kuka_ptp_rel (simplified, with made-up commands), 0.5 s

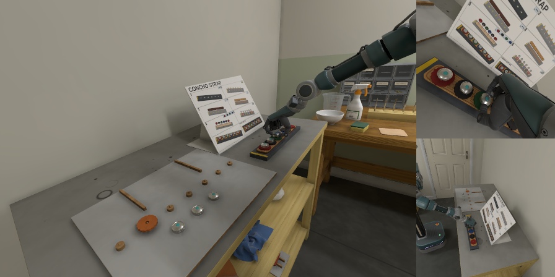R joints 20 106 -54 90 111 -21 -5, 412 -597 31, 0 0 -100, 98 -21 0, 14, tips 17 27 106, 17 66 107, 6 45 62, -10 42 56, -22 42 51. Torso joints 654. Base. Camera 283 194 352, 47 -80 -37, -88 -47 -9

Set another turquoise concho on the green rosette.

PTP_REL {A1 -0.19, A2 -0.59, A3 -0.14, A4 -0.37, A5 -0.35, A6 0.35, A7 0.05}
GRIP(0.0)
